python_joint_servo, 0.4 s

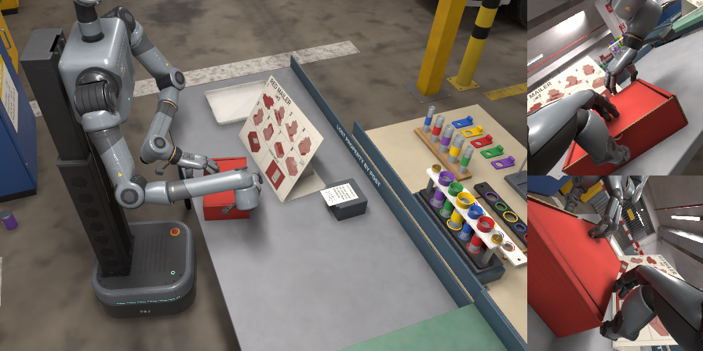R joints 8 27 -2 90 81 -80 -101, 525 -223 69, 33 29 -90, -14 96 26, 56, tips 17 11 124, 27 84 125, 6 83 125, -16 84 121. L joints 33 8 -99 95 -24 -92 109, 351 -157 79, 31 -9 -95, -95 3 -32, 56, tips 17 -11 124, 27 -82 125, 6 -85 124, -16 -82 121. Torso joints 766. Base. Camera 460 -1392 1353, 6 70 -71, 100 -9 0
right.servo_j([0.137, 0.471, -0.027, 1.570, 1.415, -1.404, -1.761])
right.gripper.move(0.056)
right.move_thumb(0.017, 0.011, 0.124)
right.move_index(0.027, 0.084, 0.125)
right.move_middle(0.006, 0.083, 0.125)
right.move_ring(-0.016, 0.084, 0.121)
left.servo_j([0.584, 0.142, -1.723, 1.653, -0.424, -1.600, 1.897])
left.gripper.move(0.056)
left.move_thumb(0.017, -0.011, 0.124)
left.move_index(0.027, -0.082, 0.125)
left.move_middle(0.006, -0.085, 0.124)
left.move_ring(-0.016, -0.082, 0.121)
torso.move(0.766)
base.move(0.000, 0.000, 0.000)

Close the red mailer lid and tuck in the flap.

right.servo_j([0.180, 0.533, 0.035, 1.606, 1.469, -1.483, -1.693])
right.gripper.move(0.055)
right.move_index(0.027, 0.082, 0.124)
right.move_ring(-0.016, 0.083, 0.121)
left.servo_j([0.632, 0.250, -1.666, 1.874, -0.374, -1.649, 1.780])
left.gripper.move(0.044)
left.move_thumb(0.017, -0.020, 0.124)
left.move_index(0.026, -0.074, 0.125)
left.move_middle(0.006, -0.076, 0.125)
left.move_ring(-0.015, -0.074, 0.121)
torso.move(0.765)
